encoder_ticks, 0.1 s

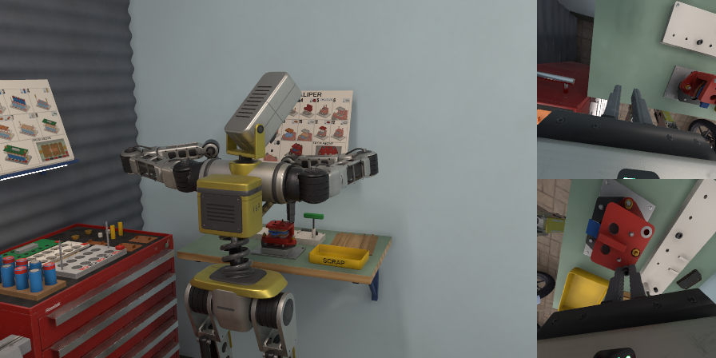R joints 95 20 -95 108 -86 86 136, 366 -18 124, 0 0 -100, 75 66 0, 11. L joints 108 78 -93 141 -83 93 -115, 300 263 181, 14 0 -99, 4 -100 0, 19. Torso joints 474. Base. Camera -1371 -723 651, 89 41 -20, 41 -91 -1
3131,2276,970,3278,1066,3021,3599,11,3276,2936,989,3653,1099,3106,745,19,474,0,0,2048

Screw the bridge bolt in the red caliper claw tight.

3135,2276,967,3279,1068,3019,3898,0,3277,2935,990,3653,1099,3106,745,19,474,0,0,2048
